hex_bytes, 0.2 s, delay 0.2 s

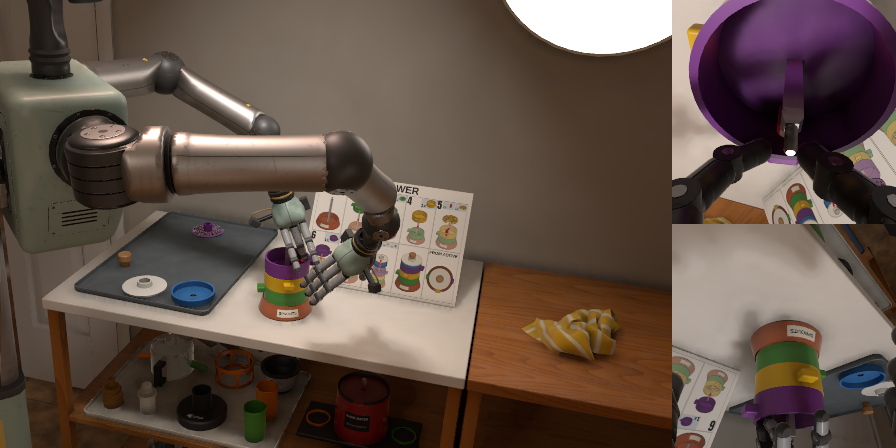R 49 769 1459, -32 84 44, -81 0 -59, 126, tips 0 -75 145, 23 74 147, 0 74 147, -23 74 147. L -37 778 1634, 34 94 4, -18 3 98, 15, tips 0 18 145, 23 -102 130, 0 -16 147, -23 -101 130. Base. Camera 937, 2 39 92, 100 -6 0

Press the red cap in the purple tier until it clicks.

80080080080080080000080080080080080080080080080080080080080A80C815800800800FDE8007ED7FE800800800800829804800800800800800800
